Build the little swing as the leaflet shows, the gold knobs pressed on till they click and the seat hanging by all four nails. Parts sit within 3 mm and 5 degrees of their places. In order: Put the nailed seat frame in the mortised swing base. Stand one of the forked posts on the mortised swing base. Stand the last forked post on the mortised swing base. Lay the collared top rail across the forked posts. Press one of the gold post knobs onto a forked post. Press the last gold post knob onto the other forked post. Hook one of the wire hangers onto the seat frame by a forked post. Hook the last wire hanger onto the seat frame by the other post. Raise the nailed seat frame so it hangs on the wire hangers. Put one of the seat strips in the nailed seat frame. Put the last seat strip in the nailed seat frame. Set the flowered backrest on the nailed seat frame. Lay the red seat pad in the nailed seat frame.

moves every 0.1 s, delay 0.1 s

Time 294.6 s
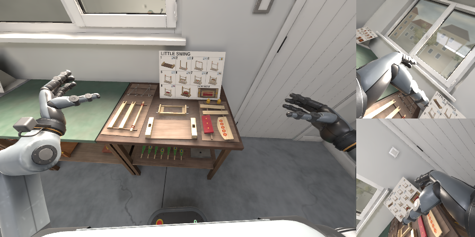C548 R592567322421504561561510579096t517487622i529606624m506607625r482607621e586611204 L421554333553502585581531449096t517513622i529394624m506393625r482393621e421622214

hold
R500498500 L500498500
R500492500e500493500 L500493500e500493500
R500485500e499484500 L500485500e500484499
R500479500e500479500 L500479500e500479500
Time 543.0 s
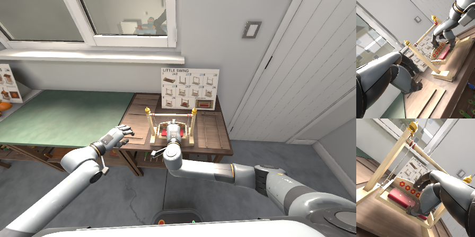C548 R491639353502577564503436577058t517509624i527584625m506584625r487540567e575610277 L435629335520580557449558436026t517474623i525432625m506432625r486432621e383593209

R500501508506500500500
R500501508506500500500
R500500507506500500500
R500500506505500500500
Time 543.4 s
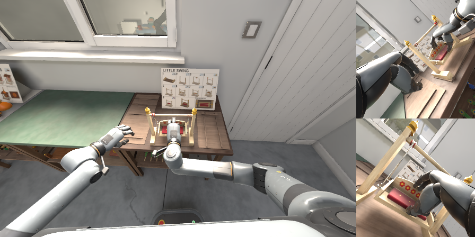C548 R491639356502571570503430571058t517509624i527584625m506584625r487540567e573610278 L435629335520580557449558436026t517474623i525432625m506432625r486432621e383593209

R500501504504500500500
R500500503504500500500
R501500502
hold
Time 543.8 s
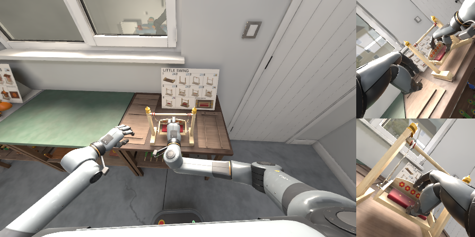C548 R491639358503566575503425566058t517509624i527584625m506584625r487540567e573610279 L435629335520580557449558436026t517474623i525432625m506432625r486432621e383593209

hold
Rm500500499
R500500500499500500500
R500501500496500500500
R500501499494500500500
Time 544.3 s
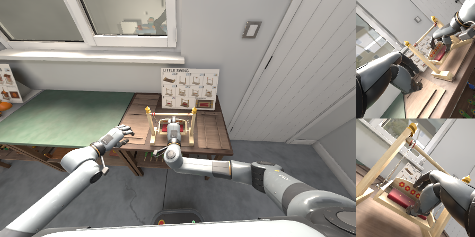C548 R491639358503567574503426567058t517509624i527584625m506584624r487540567e573610279 L435629335520580557449558436026t517474623i525432625m506432625r486432621e383593209

R500500496493500500500
R500499494493500500500
R500499492494500500500
R500499492495500500500
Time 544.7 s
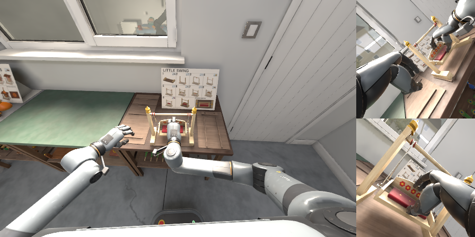C548 R491639356502574567503433574058t517510624i527584625m506584624r487540567e574611277 L435629335520580557449558436026t517474623i525432625m506432625r486432621e383593209

R500500492495500500500e502499500
R500499493494500500500
R499499494494500500500
R500499495495500500500
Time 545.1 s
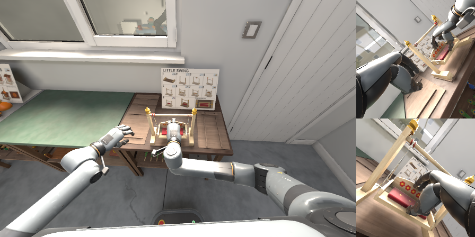C548 R491639353502580560503440580058t517510624i527584625m506584624r487540567e575610277 L435629335520580557449558436026t517474623i525432625m506432625r486432621e383593209

R500499496496500500500
R500499498497500500500
R500499498497500500500
R500499498497500500500
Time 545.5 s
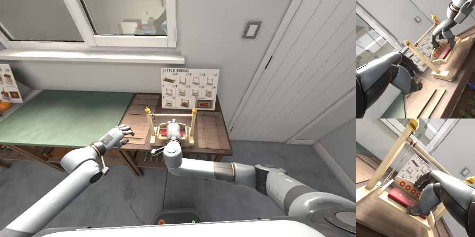C548 R491639351502583556503444583058t517510624i527584625m506584624r487540567e575611277 L435629335520580557449558436026t517474623i525432625m506432625r486432621e383593209

R500499497497500500500
R500497496498500500500
R500493495
R501490493
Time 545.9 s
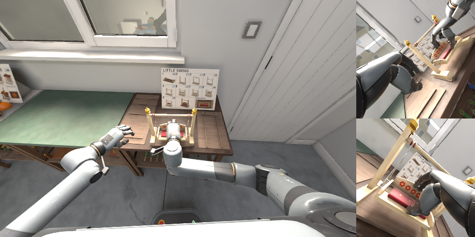C548 R490638349502585552503448585058t517510624i527584625m506584624r487540567e575611276 L435629335520580557449558436026t517474623i525432625m506432625r486432621e383593209

R502487489
R507484483
R513483475e515499492
R516485471e518498490
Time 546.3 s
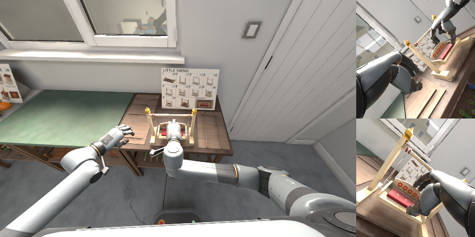C548 R493632343502585552503448585058t517510624i527584625m506584624r487540567e579611273 L435629335520580557449558436026t517474623i525432625m506432625r486432621e383593209

R516488472e517499488
R514491477e514499489
R510493484
R506496490
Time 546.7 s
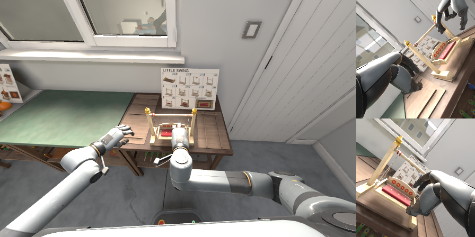C548 R499627332502585553503447585058t517510624i527584625m506584624r487540567e585610269 L435629335520580557449558436026t517474623i525432625m506432625r486432621e383593209

R503499495
hold
hold
hold
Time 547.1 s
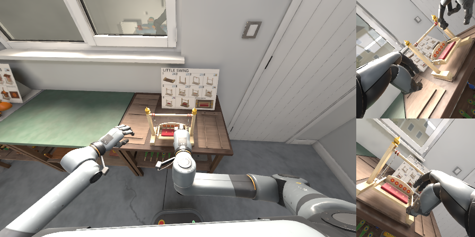C548 R500626330502585552503447585058t517510624i527584625m506584624r487540567e586610268 L435629335520580557449558436026t517474623i525432625m506432625r486432621e383593209

hold
hold
hold
hold
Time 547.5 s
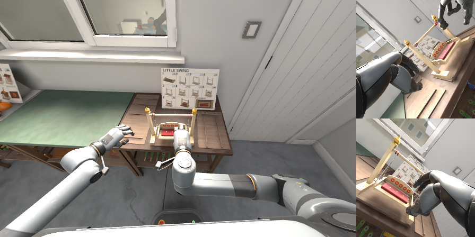C548 R500626330502585552503448585058t517510624i527584625m506584624r487540567e586610268 L435629335520580557449558436026t517474623i525432625m506432625r486432621e383593209

hold
hold
hold
hold
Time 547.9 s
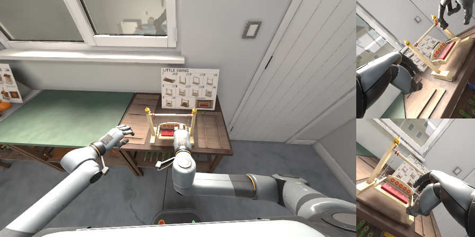C548 R500626330502585552503448585058t517510624i527584625m506584624r487540567e586610268 L435629335520580557449558436026t517474623i525432625m506432625r486432621e383593209

R496506506498500500500
R491512512497500500500
R489515514496500500500
R490515514496500500500
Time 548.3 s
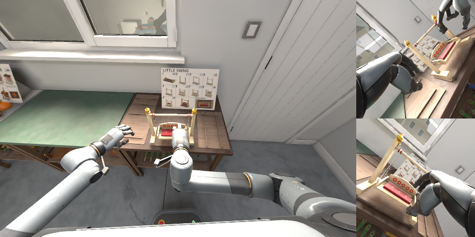C548 R497631334502587549503451587058t517510624i527584625m506584624r487540567e582611270 L435629335520580557449558436026t517474623i525432625m506432625r486432621e383593209

R490514514496500500500
R490514514496500501500
R491514515496500501500e489499509
R491514516495500500500
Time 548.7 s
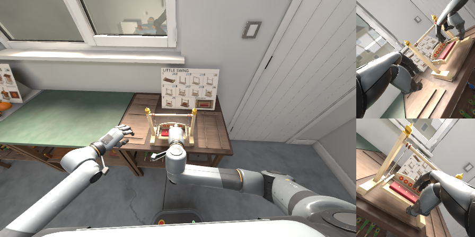C548 R493637340501590543504457590058t517510624i527584625m506584624r487540567e577612273 L435629335520580557449558436026t517474623i525432625m506432625r486432621e383593209

R493513517494500500500
R496512517493500500500
R498510515495500500500
R500508511497500500500
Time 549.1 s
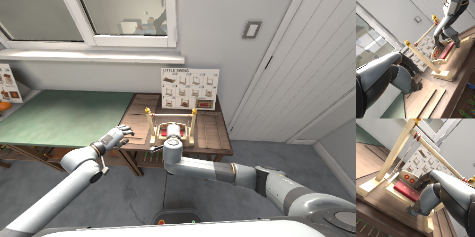C548 R490643347502594535504465594058t517510624i527584625m506584624r487540567e573612276 L435629335520580557449558436026t517474623i525432625m506432625r486432621e383593209

R500507506
R500506503
R500504501
R500503500
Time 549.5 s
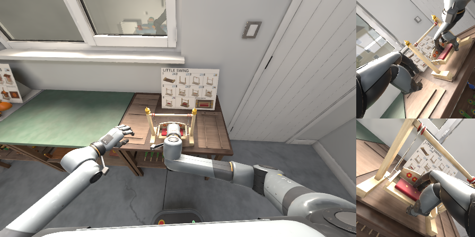C548 R490645349502594534504466594058t517510624i527584625m506584624r487540567e573612276 L435629335520580557449558436026t517474623i525432625m506432625r486432621e383593209

R500503500
hold
Rm500499501
hold
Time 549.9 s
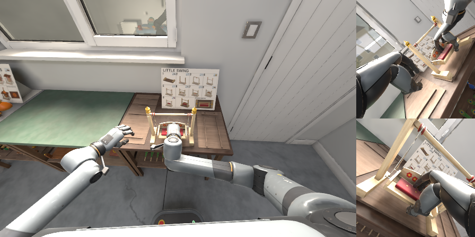C548 R490646349502594535504465594059t517510624i527584625m506585624r487540567e573612276 L435629335520580557449558436026t517474623i525432625m506432625r486432621e383593210

hold
hold
Rt500504500i500496500m500495500
R501502501
R501502502m500495500
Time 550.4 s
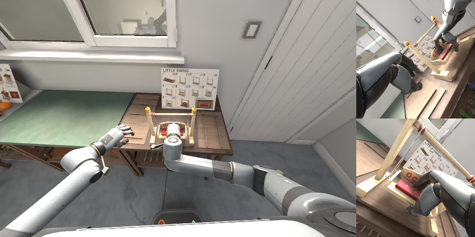C548 R490645349502594535504465594055t517511624i527582625m506584625r487540567e573612276 L435629335520580557449558436026t517474623i525432625m506432625r486432621e383593210

R500502502t500503500m500498500r500500499
R500502502t501507499i500497499m500496499r500500497
Rt501507499i500497499
Rt500499500i500499500m500498501r500500501
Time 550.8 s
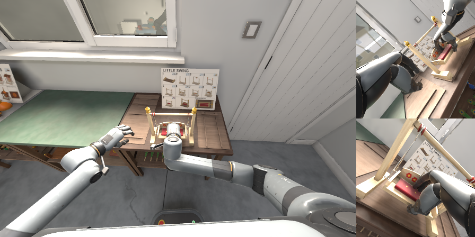C548 R490645350502594535504465594049t517515624i527580625m506582624r487540565e572612277 L435629335520580557449558436026t517474623i525432625m506432625r486432621e383593210

Rm500498501
Rt500497500
hold
Ri500501500m500498500
hold
Rt500503500i500497500m500496500
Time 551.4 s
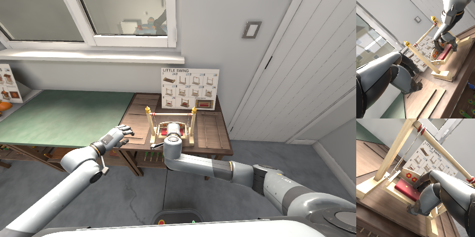C548 R490645350502594535504465594051t517513623i527580625m506581624r487540566e572612277 L435629335520580557449558436026t517474623i525432625m506432625r486432621e383593210

R501502499500500500500t500502500i500499500m500499500
R500503498501500500500t500506500i500497500m500497500r500500499
R500503497503500500500t500508500i500497500m500496500r500500497
R500503497503500500500
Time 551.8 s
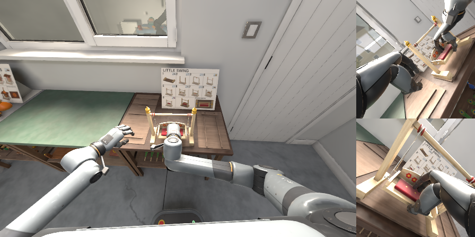C548 R490645349502593538504462593046t517517624i526578625m506580624r487540565e573612276 L435629335520580557449558436026t517474623i525432625m506432625r486432621e383593209

R501503498503500500500t500507499i500496499m500495499r500500497
R501503498502500500500t500507499i500495499m500494499r500500497
Rt500498500i500499500m500497500r500500504
Rt500496500m500497500
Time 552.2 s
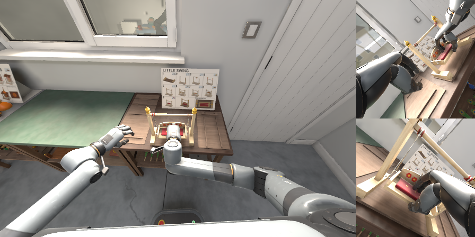C548 R490645349501591541503459591040t517520623i526575624m506577624r487540563e573612275 L435629335520580557449558436026t517474623i525432625m506432625r486432621e383593210

Rm500497501
Ri500501500
Rt500500501
Rt500501500
R501502500
R501500500e502498503
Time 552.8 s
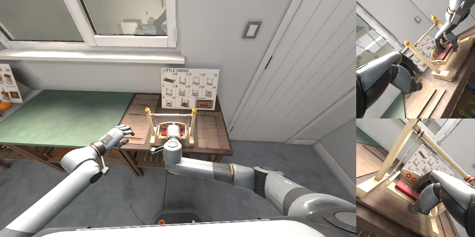C548 R490645349502591541503459591042t517517624i526576625m506577625r487540567e573612275 L435629335520580557449558436026t517474623i525432625m506432625r486432621e383593210

R501497499498500500500
R501497496497500500500m500498500
R500497494497500500500m500499500
R500498493496500500500m500501499
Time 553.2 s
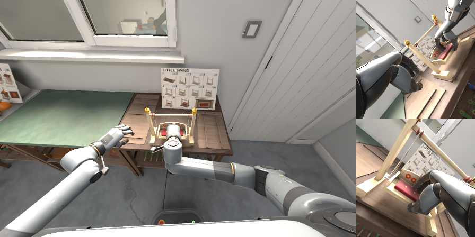C548 R490644347502592538503462592041t517518623i526576625m506574625r487540567e574612275 L435629335520580557449558436026t517474623i525432625m506432625r486432621e383593209

R500498493496500500500
R501499493496500500500m500502500
R501499493496500500500
R500499494497501500500
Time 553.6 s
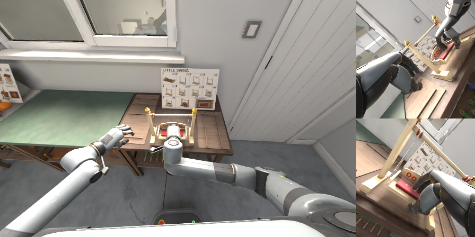C548 R491644344501594533503467594042t517518623i526576625m506576624r487540567e574612274 L435629335520580557449558436026t517474623i525432625m506432625r486432621e383593209

R500499495498501500500
R500500497499500500500
hold
R500500500
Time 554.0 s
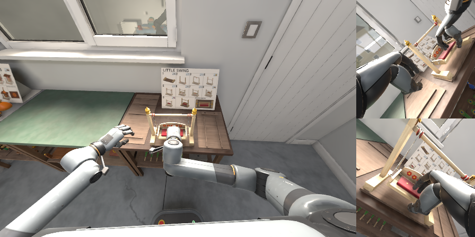C548 R491644342501595530504470595042t517518623i526576625m506576625r487540567e574613274 L435629335520580557449558436026t517474623i525432625m506432625r486432621e383593209

hold
hold
hold
Rt501505500i500504500m500503500
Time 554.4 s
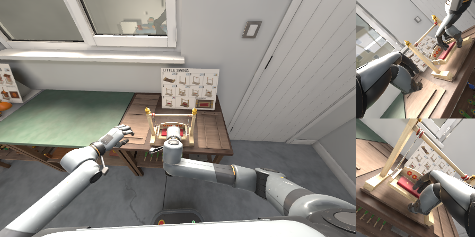C548 R491644342501595530504470595042t517518623i526576625m506576625r487540567e574613274 L435629335520580557449558436026t517474623i525432625m506432625r486432621e383593209

Rm500504501
Rt501505500i500504500m500504501
Rt501505500i500504500m500504501
Rt501505500m500504500
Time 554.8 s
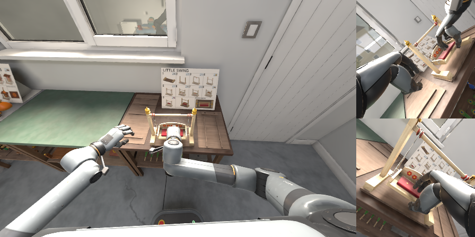C548 R490644342501595530504470595041t518523623i527581625m506580626r487540567e574613274 L435629335520580557449558436026t517474623i525432625m506432625r486432621e383593209

Rt501505500i500503500m500504500
Rt501504500m500504500
Rm500504500
Rm500504500
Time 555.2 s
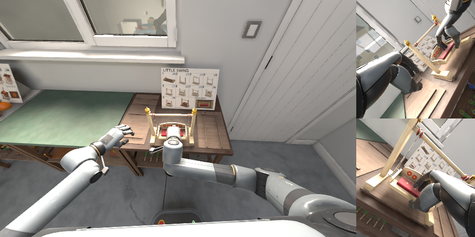C548 R490644342501595530504470595039t519529623i527584625m506585626r487540567e574613274 L435629335520580557449558436026t517474623i525432625m506432625r486432621e383593209

Rm500504500
Rm500504500
Rm500504500
Ri500504500m500504500
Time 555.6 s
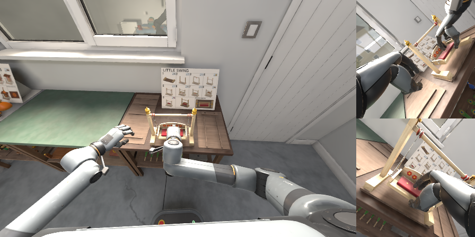C548 R490644342501595530504470595041t519529623i527584625m506590626r487540567e574613274 L435629335520580557449558436026t517474623i525432625m506432625r486432621e383593209

Ri500501500m500504500
Rm500504500
Rm500504500
Rm500504500
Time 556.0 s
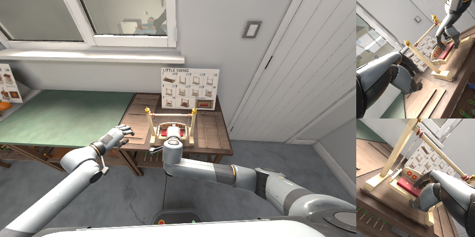C548 R490644342501595530504470595044t519529623i527585625m506595626r487540567e574613274 L435629335520580557449558436026t517474623i525432625m506432625r486432621e383593209

Rm500504500
Rt500501500m500504500
Rm500504500
Rm500504500
Rm500504499
Rm500503499
Rm500503499
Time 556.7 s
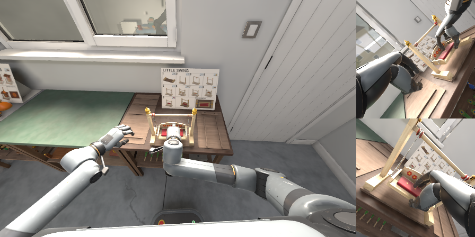C548 R490644342501595530504470595048t519530623i527585625m506605625r487540567e574613274 L435629335520580557449558436026t517474623i525432625m506432625r486432621e383593209

hold
Rt500499501i500502501m500502500
R500502502m500501500
R500503504t500499500i500502501
R500502504i500503501
R500501503i500504500
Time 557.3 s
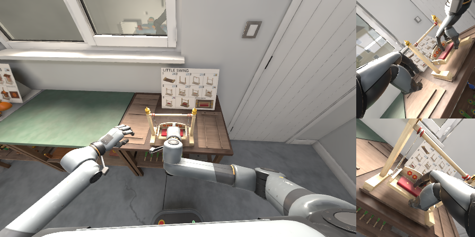C548 R490644343501595530504470595051t519529624i527588626m506607625r487540567e573613274 L435629335520580557449558436026t517474623i525432625m506432625r486432621e383593209

Ri500505500
Ri500505500
hold
Ri500504500
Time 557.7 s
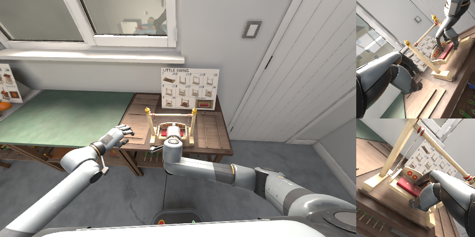C548 R490645344501595530504470595056t519529624i528597626m506607625r487540567e573613275 L435629335520580557449558436026t517474623i525432625m506432625r486432621e383593209

hold
Ri501506499
Ri501507498
Ri501507498
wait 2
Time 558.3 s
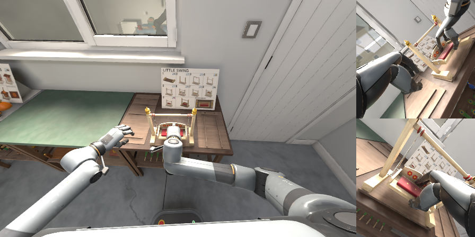C548 R490645344501595530504470595060t519529624i529605624m506607625r487540567e573613274 L435629335520580557449558436026t517474623i525432625m506432625r486432621e383593209

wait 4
R501503500
R501506501
R501507501
R500506501
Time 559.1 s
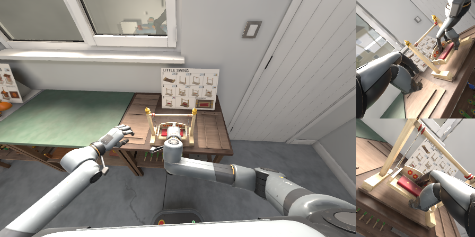C548 R491646344502595530504470595061t519529624i529606624m506607625r487540567e574613274 L435629335520580557449558436026t517474623i525432625m506432625r486432621e383593209

R500504500501500500500
R500503500
hold
R500502500m500499500
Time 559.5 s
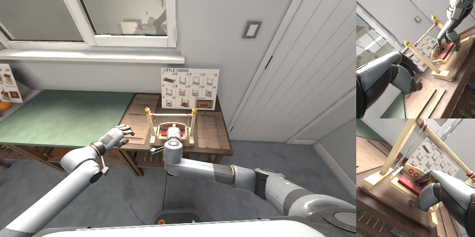C548 R491648345502595532504468595061t519529624i529606623m506608624r487540567e573613274 L435629335520580557449558436026t517474623i525432625m506432625r486432621e383593210

Rm500498500
Rm500497500
Rm500496500
Rm500496501
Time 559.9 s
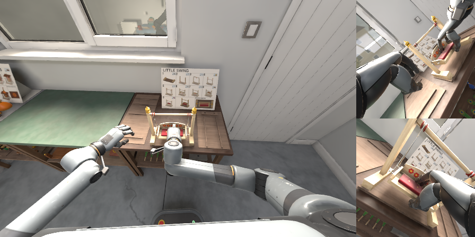C548 R491648344502595532504468595061t519529624i529606623m506607624r487540567e573613274 L435629335520580557449558436026t517474623i525432625m506432625r486432621e383593209

hold
Rm500498502
Rm500498502
Rm500498502
